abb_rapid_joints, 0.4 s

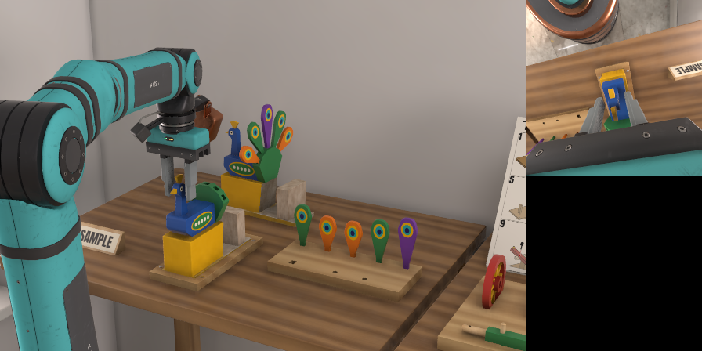R joints -7 -13 110 0 82 18, 524 56 177, 0 0 -100, 19 98 0, 36. Base. Camera -848 -605 745, 89 32 -34, 34 -94 -1
MoveAbsJ [-6.9,-12.6,110.2,0.0,82.1,17.6], vmax, fine, tool0;
g_MoveTo 36.3;
Set_base [0.0,0.0,0.0];

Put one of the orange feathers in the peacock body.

MoveAbsJ [-5.6,-12.3,104.3,0.2,87.3,13.3], vmax, fine, tool0;
Set_base [0.0,0.1,0.0];
